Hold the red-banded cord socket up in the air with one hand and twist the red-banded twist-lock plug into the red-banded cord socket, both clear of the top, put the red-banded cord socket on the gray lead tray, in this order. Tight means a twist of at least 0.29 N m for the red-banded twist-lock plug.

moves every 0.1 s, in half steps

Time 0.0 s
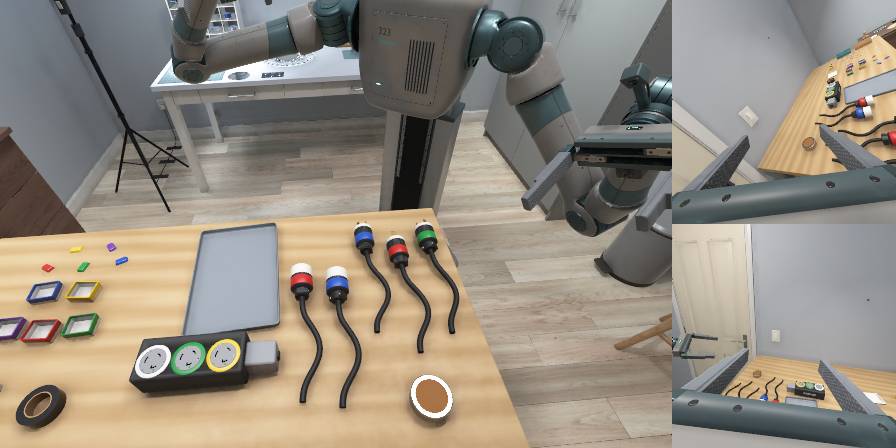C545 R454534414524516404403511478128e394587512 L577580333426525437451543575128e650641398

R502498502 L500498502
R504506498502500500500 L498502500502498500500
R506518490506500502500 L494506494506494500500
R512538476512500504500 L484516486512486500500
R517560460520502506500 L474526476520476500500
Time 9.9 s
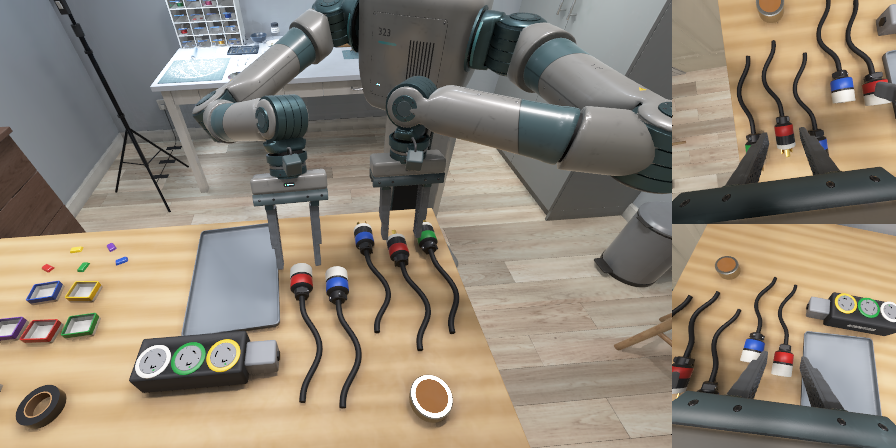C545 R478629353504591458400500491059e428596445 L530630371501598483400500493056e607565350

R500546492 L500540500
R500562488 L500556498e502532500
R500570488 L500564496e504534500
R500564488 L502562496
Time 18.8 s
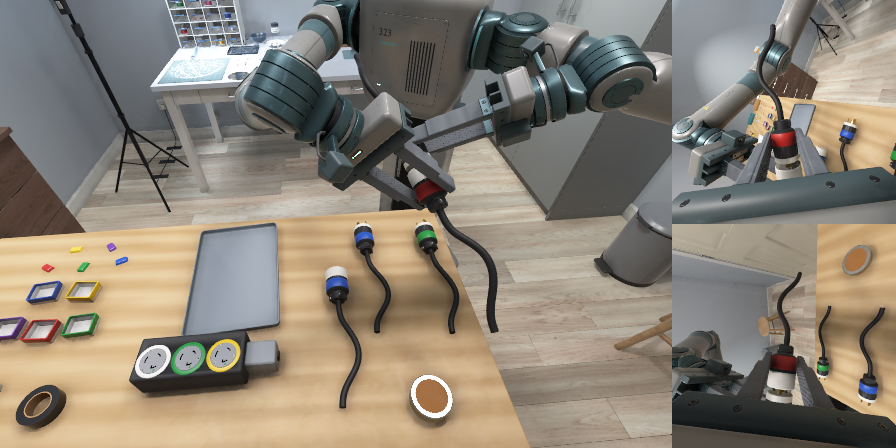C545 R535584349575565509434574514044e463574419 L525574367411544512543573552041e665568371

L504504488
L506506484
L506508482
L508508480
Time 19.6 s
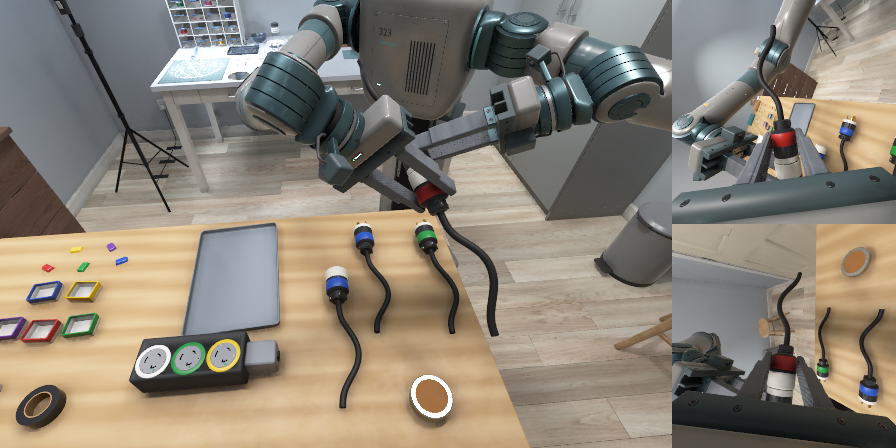C545 R535585348576565508435574515044e464574419 L526576364411543514543574552041e666569371

hold
hold
L502500494500498494500
L502498498502500490500
L500498502504504480500
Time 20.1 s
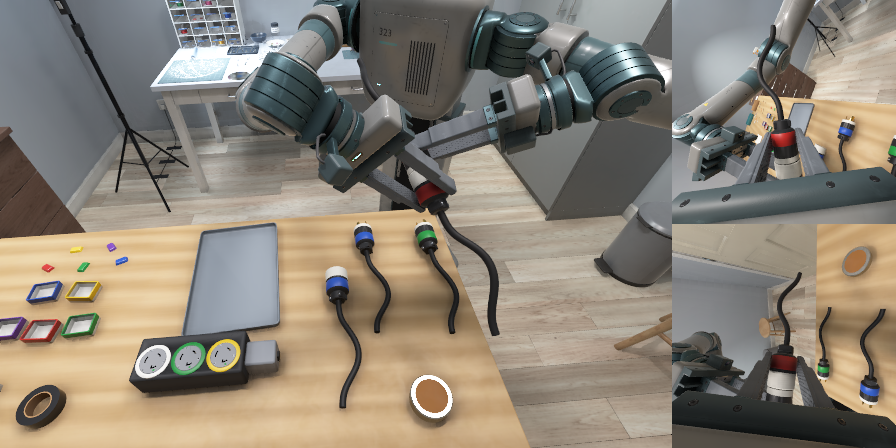C545 R535584349576564508435575515044e464574419 L526575365412545514545572552041e665569371

L500498504506510472500
L500500502509514464500
L502500502509518462500
Re506496498 L502502500509518462500e425470457
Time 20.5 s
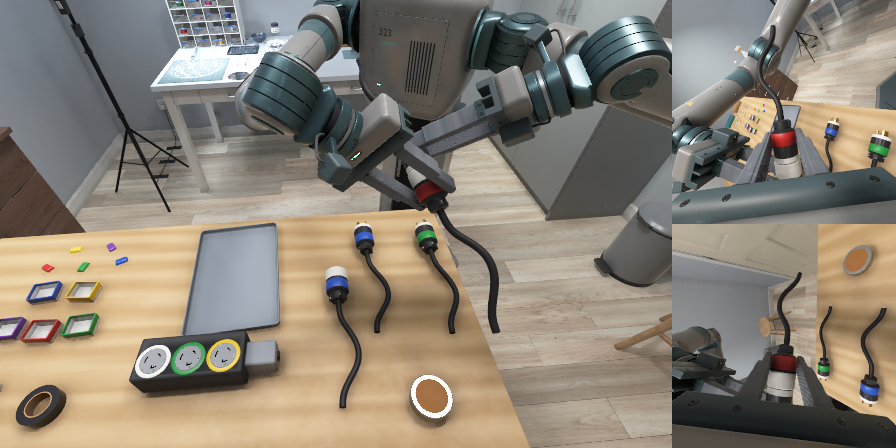C545 R535584349576564509435575515044e463574419 L526575365422558524560560552041e657566366

L504500500509518464500
L504500500508516466500
L504498502508514470500
L500496506
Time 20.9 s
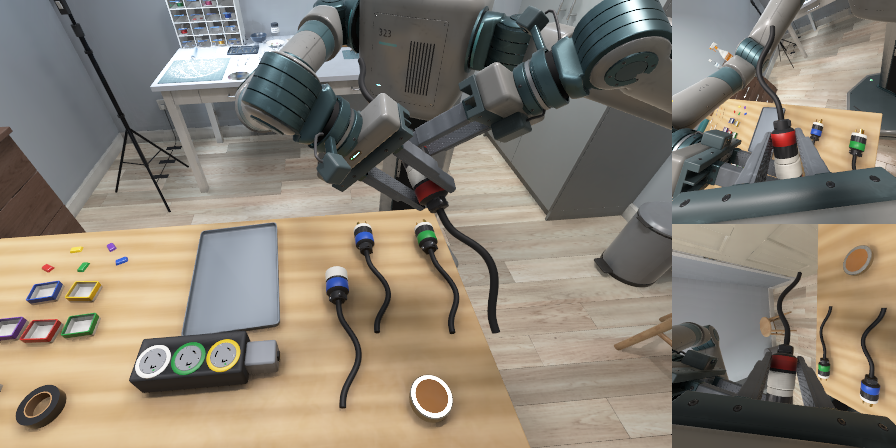C545 R535584349577564509436575515044e463574419 L526575365434568533573547549041e647562360

L498494510
L496492516
L496490520
L496490518
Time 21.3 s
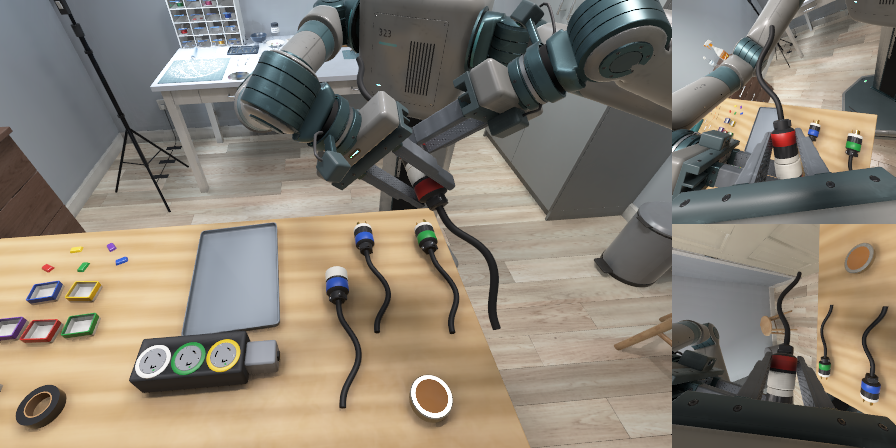C545 R535583350577563510436575515044e463575419 L526575366436569533575545550041e645561359

L496492516500504496500
hold
hold
hold
L500496504500502502500
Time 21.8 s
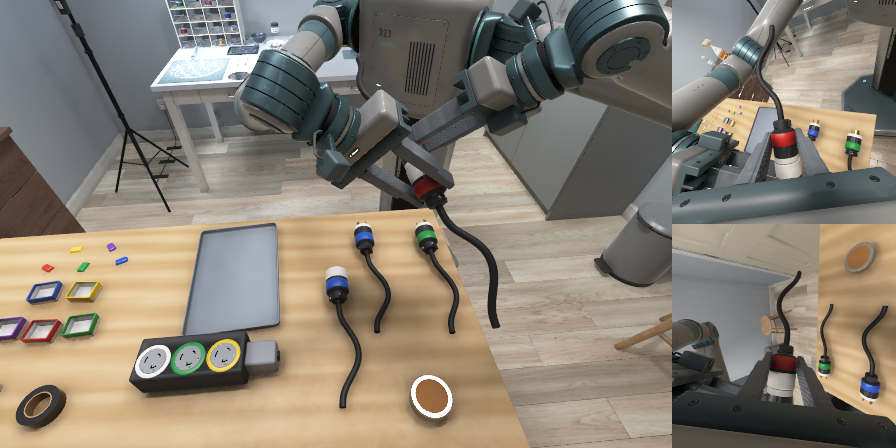C545 R535583350577563510436575515044e463575419 L525575367437570533575544549041e644560359

L502500498498500506513
L502500496
hold
hold
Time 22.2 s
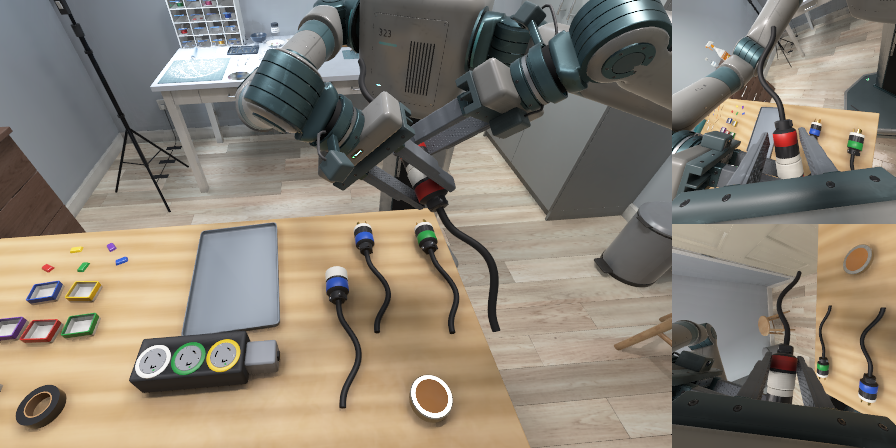C545 R535584350575565509434574514044e464574419 L526575366435569532574547549054e646561360

L500498502
L506492502
L514482500
L528466494
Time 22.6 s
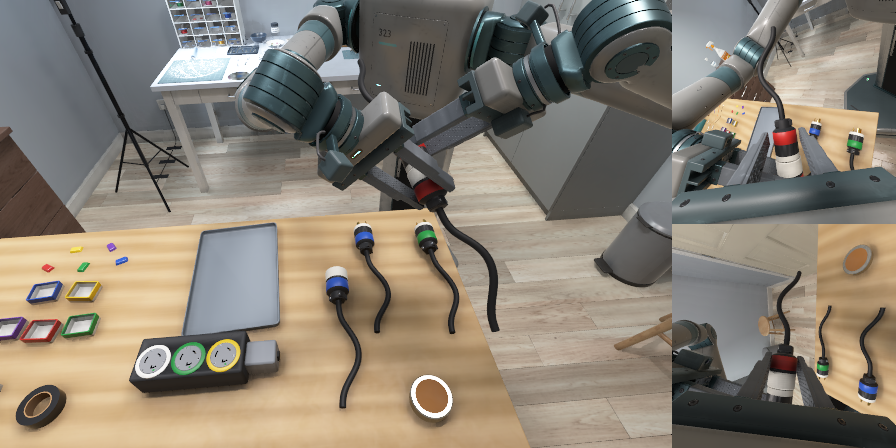C545 R535584350576565509435574514044e463574419 L527574365435569533574547549054e646561360

R498496504 L540454489498498500500
R488500504500502504500 L546448489494496500500
R472504506500506508500 L548450493490490498500
R448512507498514516500 L544460503482484496500
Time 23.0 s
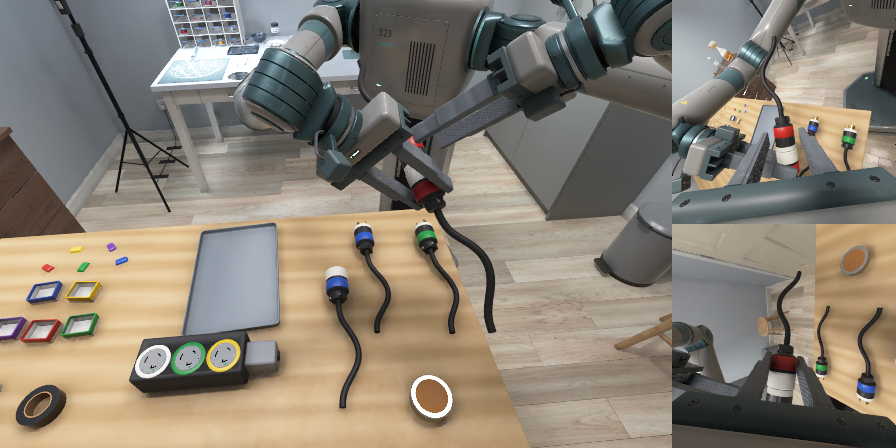C545 R534584350575566509433573515044e463574420 L533567363434569530573548549054e650559362

R422518507496520524500 L540470511474478492500
R398524507496526530500 L536478517468474492500
R382528508497528536500 L534482520466472490500
R374532508497530538500 L536484519466470490500
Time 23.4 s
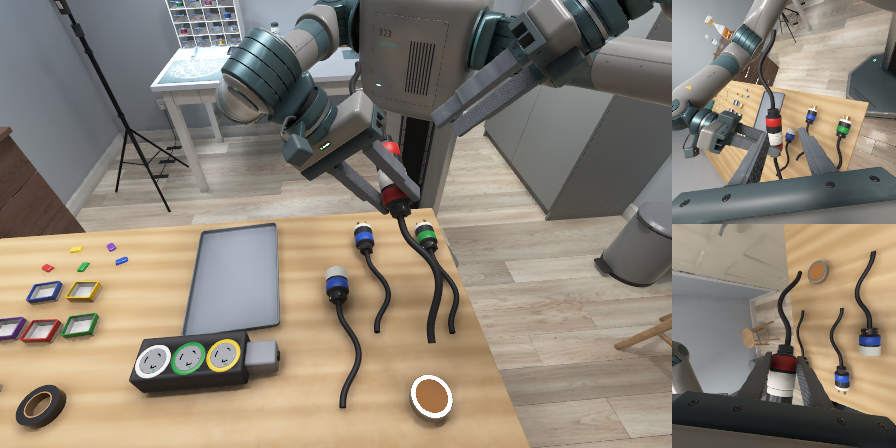C545 R520588350565576498426563522044e452574424 L539564365435575510568552551054e656554366

R372532508495532540500 L536482519464470491500
R370532508495532542500 L536482519464470491500
R368532510495532542500 L534482520466472492500
R368534510495532542500 L528484516472476494500e502470508
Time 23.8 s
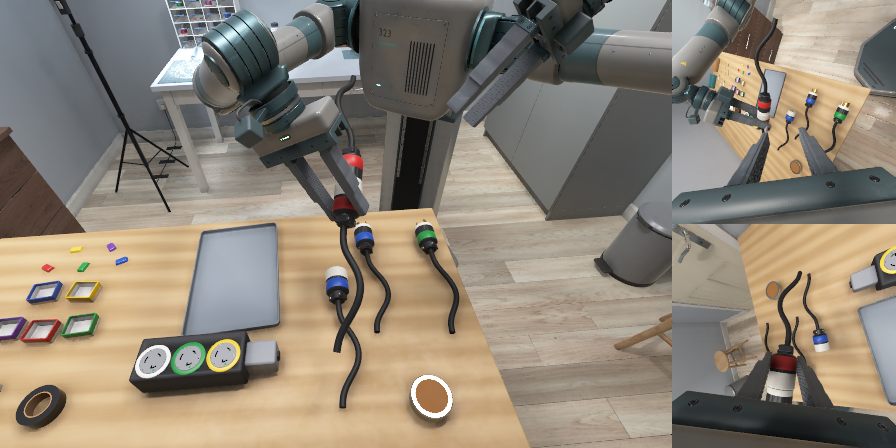C545 R500594350545588486418547534044e440571431 L545562368439578485563559551054e659549368

R366534510495532540500 L522488512480482494500e504474506
R366532510495532540500 L512492508488488496500e500482502
R366532510495532540500
R366532512495532542500
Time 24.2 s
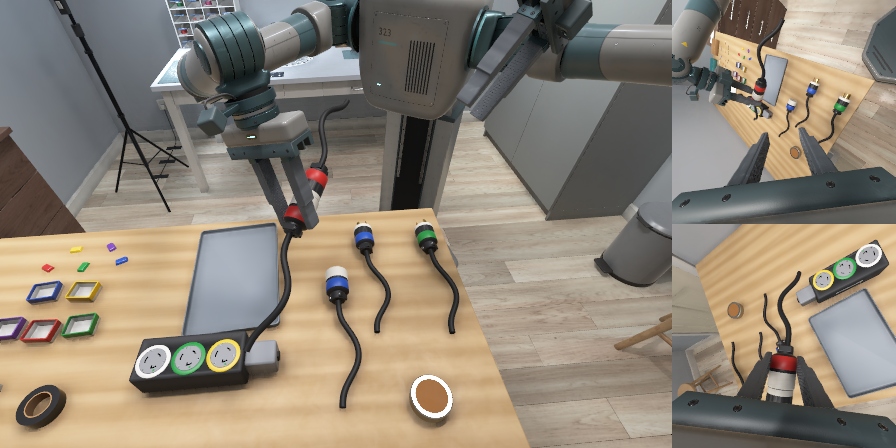C545 R479600351521595477417530547044e431569437 L548560369442577474560562551054e660546369

R366532512495532542500
R366532514495532542500
R366532514495532540500
R370534514495532540500
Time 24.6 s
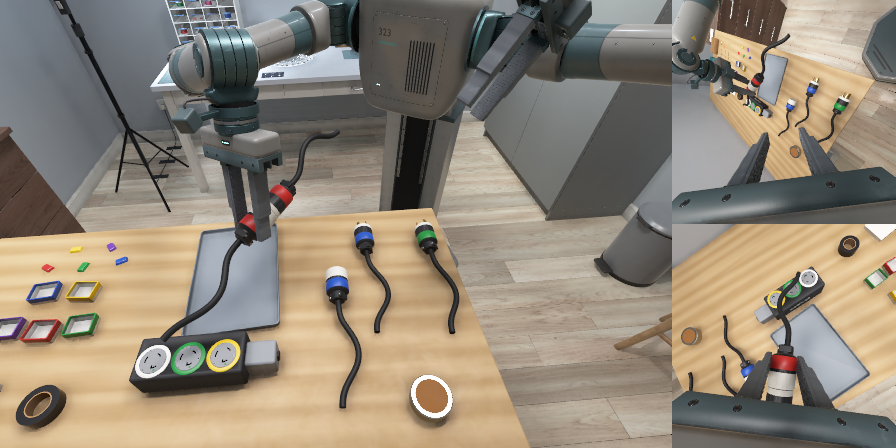C545 R458606352495596472421513560044e424567443 L548560369443577473560562551054e659546369

R376538514495532538500 L500498504
R392554514494528534500
R414572513496522526500
R442596511498514518500
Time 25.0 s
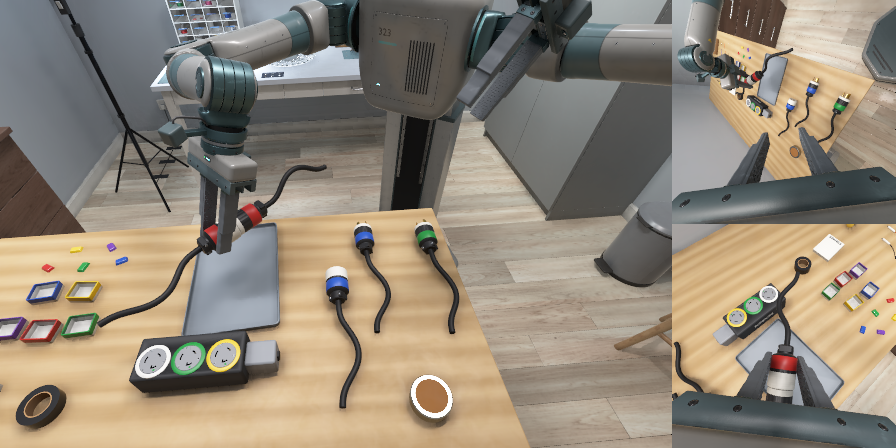C545 R441614354473592472431501572044e421569447 L548560369443578473560562551054e660546369

R466614506
R484622506
R494618504
R498598504
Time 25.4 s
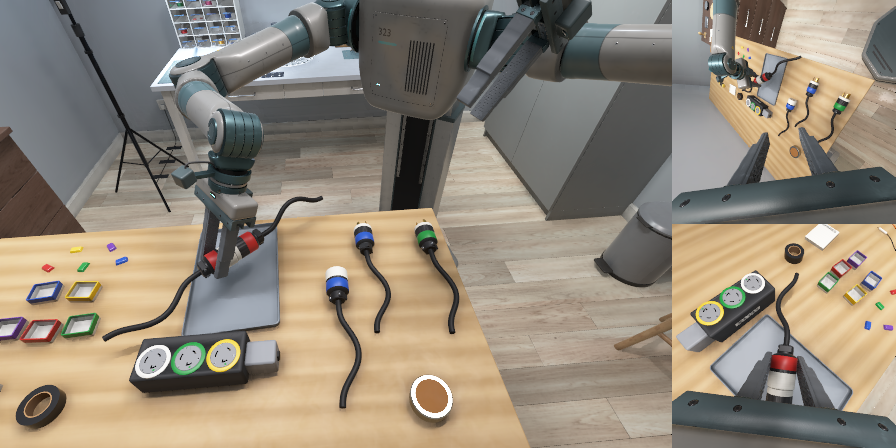C545 R436632354468591473433498574044e420579448 L548560369443578473560562551054e660546369

R500576504
R502550504
R502530504498500500500
hold
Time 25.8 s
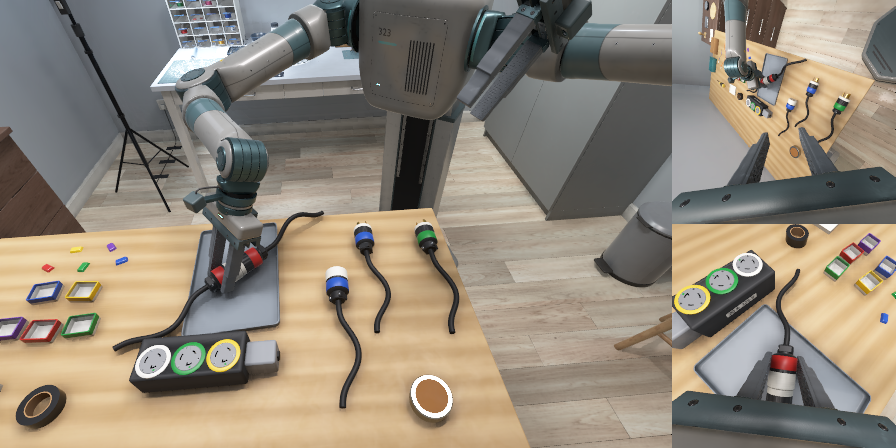C545 R436643354467591473433498574044e421585449 L548560369443578473560562551054e660546369

R500506504
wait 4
L498498504
L498498506
hold
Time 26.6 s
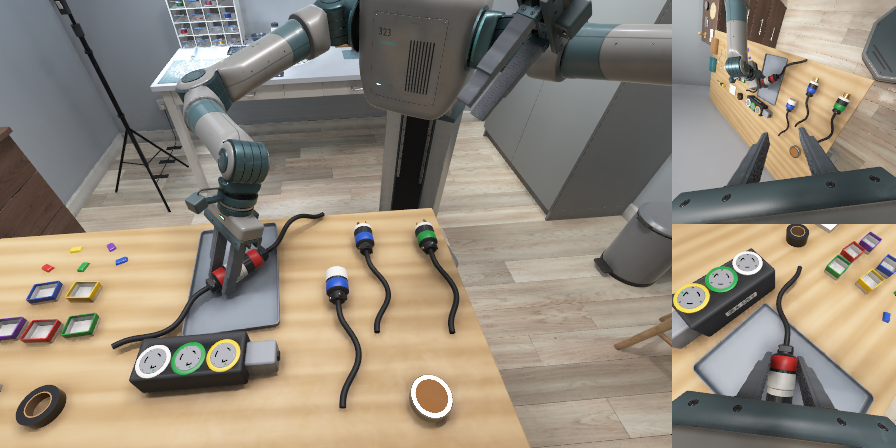C545 R436643354467590472433499574044e421586450 L548560369443578473560562551054e659546369

hold
L498498504
hold
hold
R500496502
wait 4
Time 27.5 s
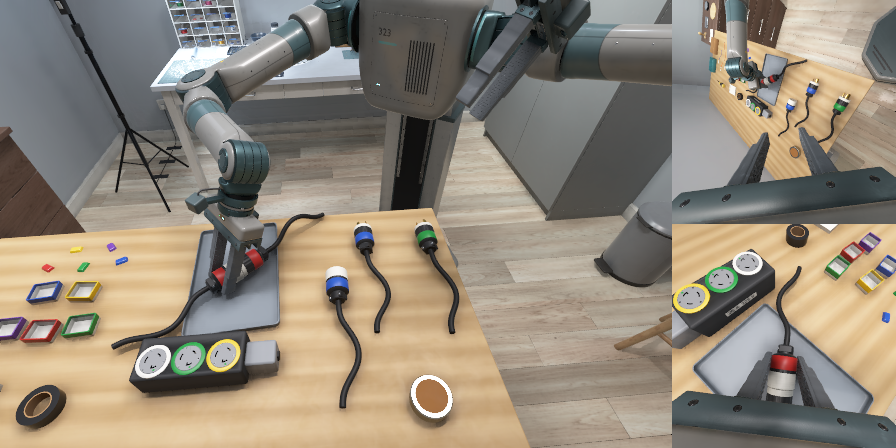C545 R436643354467590472433499574044e421586449 L548560369443578473560562551054e659546369

hold
hold
hold
R500498504500500500518
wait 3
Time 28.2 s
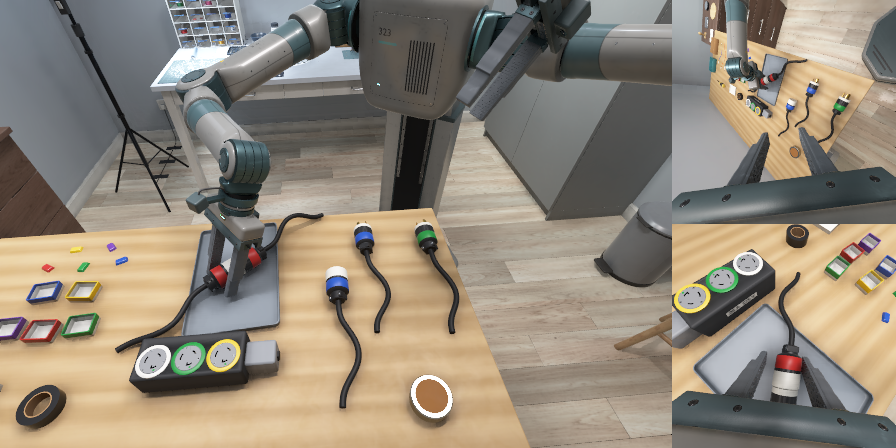C545 R436643354467590472433498574062e421585449 L548560369443577473560562551054e659546369

hold
R500490504
R502480506
R506456510
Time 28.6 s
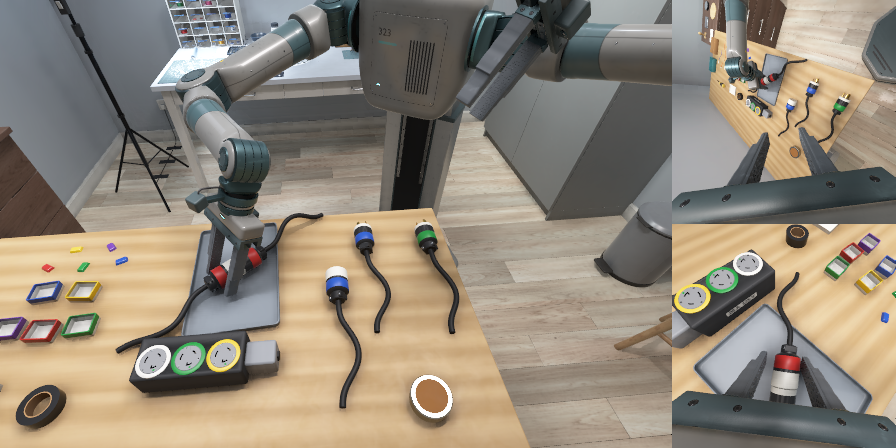C545 R436642354467590472433498574062e421585449 L548560369443578473560562551054e659546369

R510436510
R510416510492498500500
R510402506486494500500
R504390500476492500500
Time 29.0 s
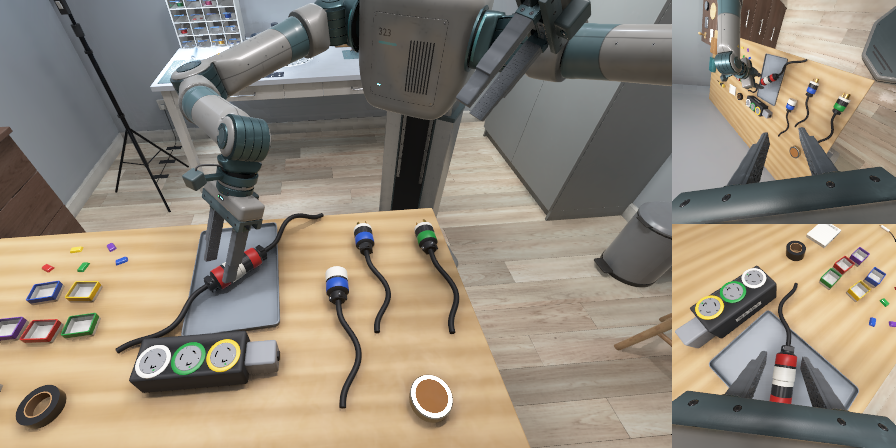C545 R438631355467589469432501574062e419580450 L548560369443578473560562551054e659546369

R502390498470490500500
R502404496470490500500
R500426498476492500500
R502456500486494500500
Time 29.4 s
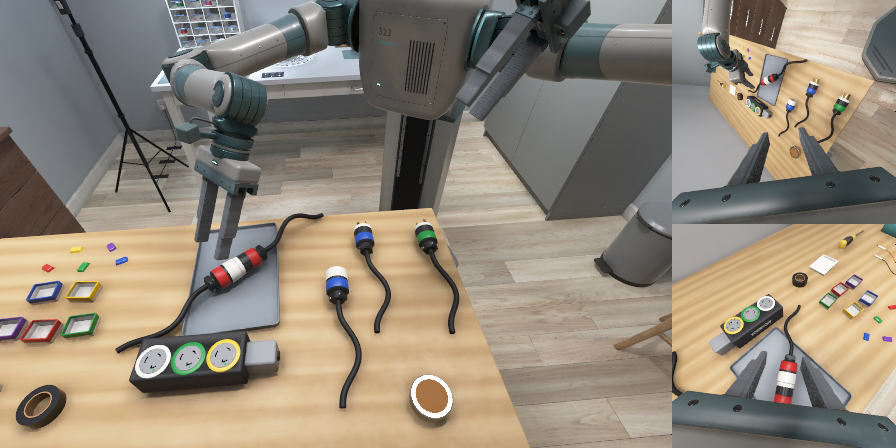C545 R438616355469583454429511569062e414576455 L548560369443577473560562551054e659546369

R500476500
hold
hold
hold
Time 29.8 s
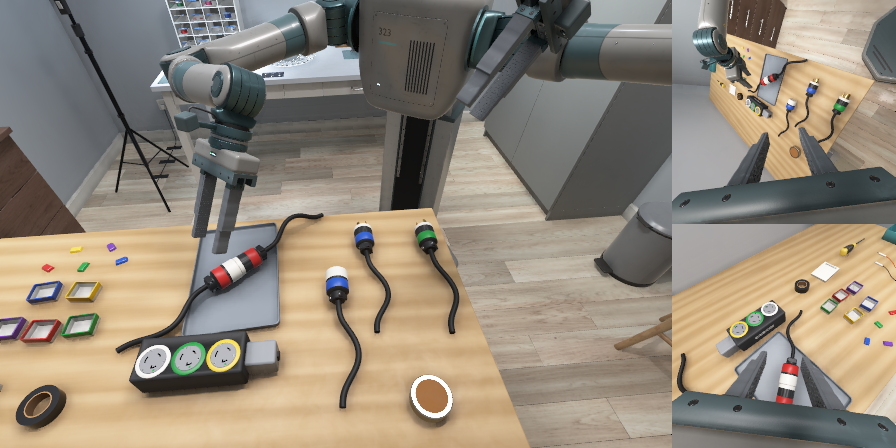C545 R439613354470582452428513568062e413575456 L548560369443578473560562551054e659546369

hold
hold
hold
hold
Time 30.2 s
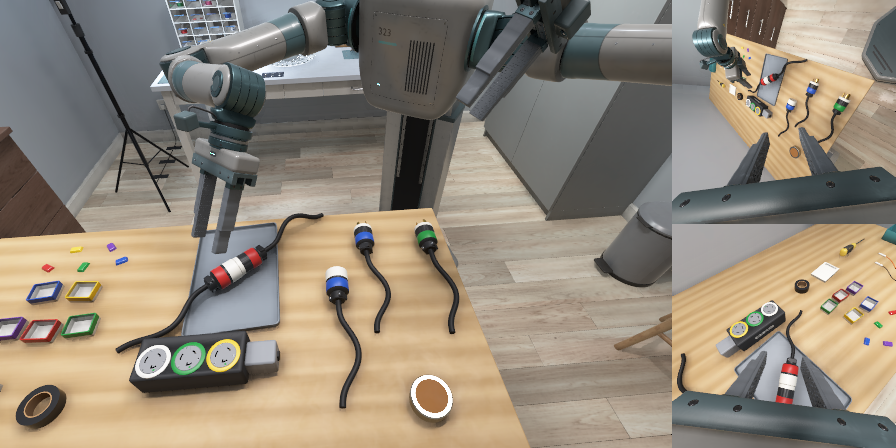C545 R439613354470582452428513568062e413575456 L548560369443578473560562551054e659546369

hold
hold
hold
hold
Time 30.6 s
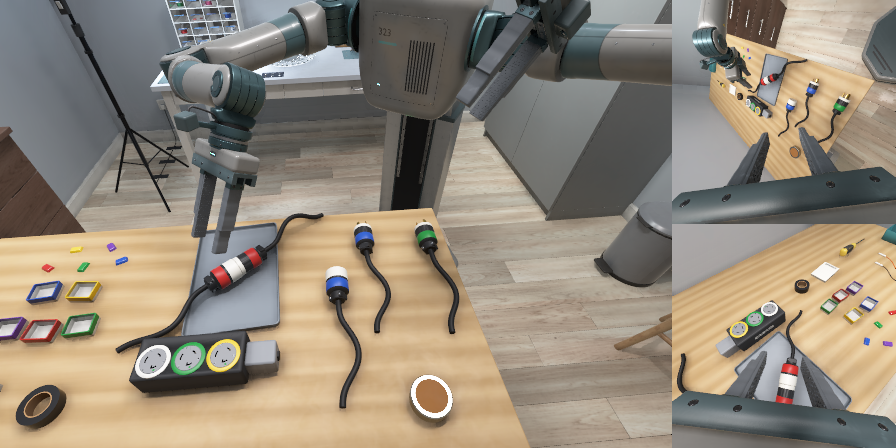C545 R439613354470582452428513568062e413575456 L548560369443578473560562551054e659546369

done
